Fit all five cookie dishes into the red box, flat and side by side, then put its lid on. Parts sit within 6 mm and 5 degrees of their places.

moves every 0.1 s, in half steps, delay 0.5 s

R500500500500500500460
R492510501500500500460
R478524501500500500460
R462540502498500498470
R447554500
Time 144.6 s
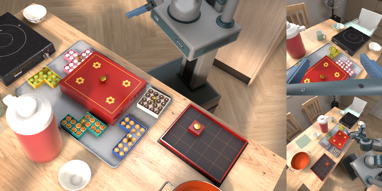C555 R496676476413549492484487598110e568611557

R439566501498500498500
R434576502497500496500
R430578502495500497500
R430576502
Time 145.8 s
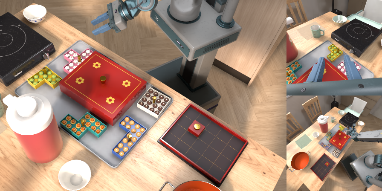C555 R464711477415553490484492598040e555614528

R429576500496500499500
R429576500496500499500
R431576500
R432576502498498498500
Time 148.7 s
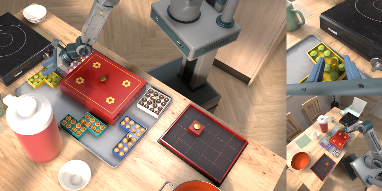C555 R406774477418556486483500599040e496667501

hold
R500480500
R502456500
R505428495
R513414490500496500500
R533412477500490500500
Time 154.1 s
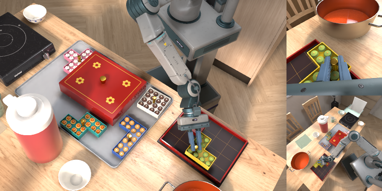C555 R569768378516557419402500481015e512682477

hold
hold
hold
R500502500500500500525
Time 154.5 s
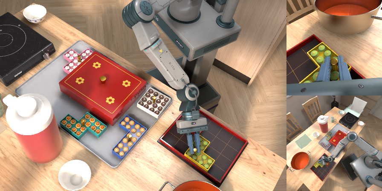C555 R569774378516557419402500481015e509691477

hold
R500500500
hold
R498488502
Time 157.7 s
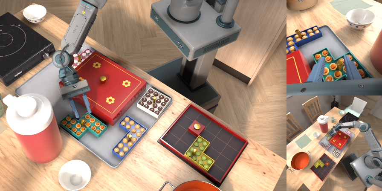C555 R457766414537556426411501455040e483685513

R507532481
R509540478
R508534483
R506524489
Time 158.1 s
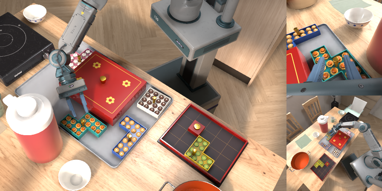C555 R456766414537557427411500455040e483685512

R503514492
R501506496
hold
hold
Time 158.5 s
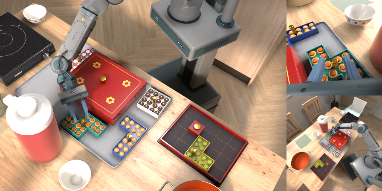C555 R457772411537557427411500455040e483689509

R500498500500500500460
hold
hold
hold
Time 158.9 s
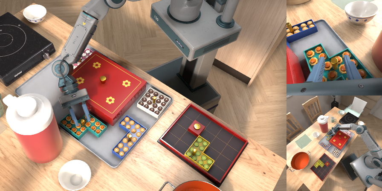C555 R458775409537557427411500455040e484693507

hold
hold
R500478500
R502454502
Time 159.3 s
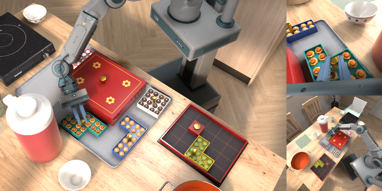C555 R458775409537557427411500455015e484693507

R512428500
R526416498
R554420494e514420524
R584438494e518422524
R602458493498500498500e521430517
R610474492e520444513
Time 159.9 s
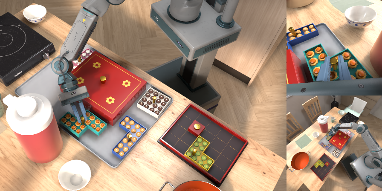C555 R458769409537557427411500455015e484689508

R614486491500500498500e516458510
R614492491e511470508
R614494491e507480507
R612498494500500500500e503492508
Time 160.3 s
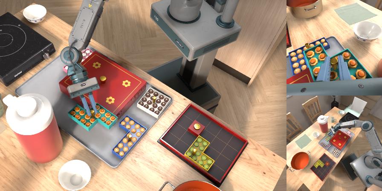C555 R472754408537557426411500455015e487673512

R612500494e495506507
R612502492e485524506
R614504491e473546506
R612504492500500498500
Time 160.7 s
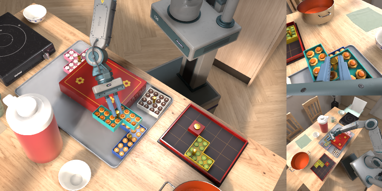C555 R499751405537556426410500456015e491662514

R612504494
R612506494
R612506492500502500500
R612506492
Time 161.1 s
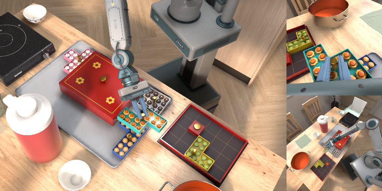C555 R523752403536556426410500456015e488667516

R612508492
R612510492
R614512491
R614514493500500498500
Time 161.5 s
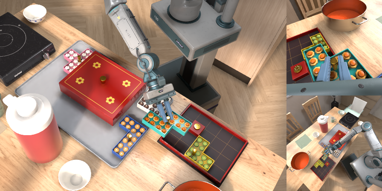C555 R547754402536556426410500456015e481690513

R612516494e552556430
R608518492e559550431
R596520494e560548439
R578522497
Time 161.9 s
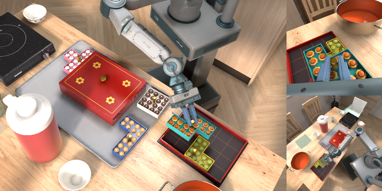C555 R568755400536556426410500457015e485702504

R548524499
R522524499
R506516499
R500506500500500500500
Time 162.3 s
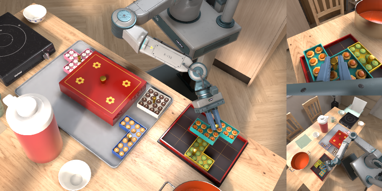C555 R592759397536556426410501457015e496713489

hold
hold
R500508502500502500500
R502518500500502502500
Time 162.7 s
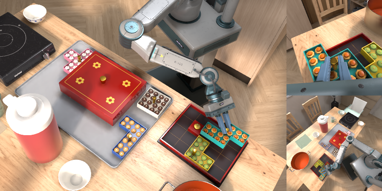C555 R601764397536556425410501457015e503720482

R502526500
R502530500e503526504
R500530502e503530506
R500526502e505524503
R500518500
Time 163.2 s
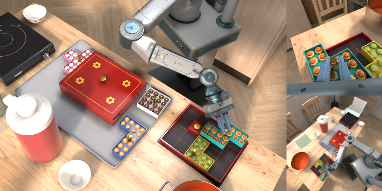C555 R601765397536556425410501457015e504721481

R500510500
hold
hold
R500502502500500500525
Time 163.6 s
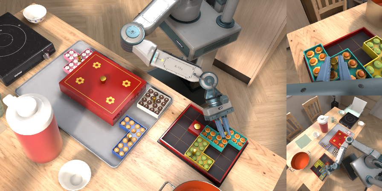C555 R602772397535557425409500458015e505726482

hold
hold
hold
R498488500
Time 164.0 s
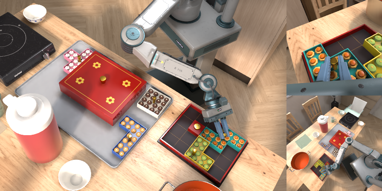C555 R602774397535556425409500458015e505728482

R494468503
R478454513
R452452531500502500500e457468535
R428460545e440470557
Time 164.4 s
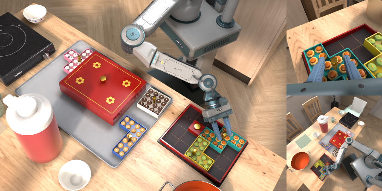C555 R602775397535556425409500458040e505728482

R413470555500502500500e432472575
R407480558500504500500e430474587
R406486560e433476597
R404490561500502500500e440470602
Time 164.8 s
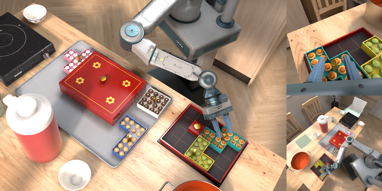C555 R598768399535556425409500458040e500721485

R404492561502504500500e445466607
R404492561e454466612
R404492561500502500500e461458617
R404494563500504500500e471454617
